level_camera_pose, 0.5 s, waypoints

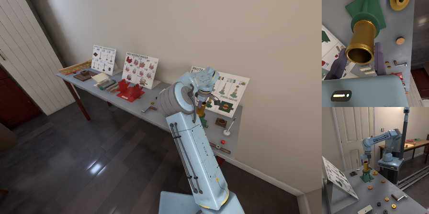R 242 464 549, 0 100 0, -67 0 -74, 57. Base. Camera 641, 0 65 76, 100 0 0
R560616387500600500433500426057 B500500500

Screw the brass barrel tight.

R566616386500600500518500402057
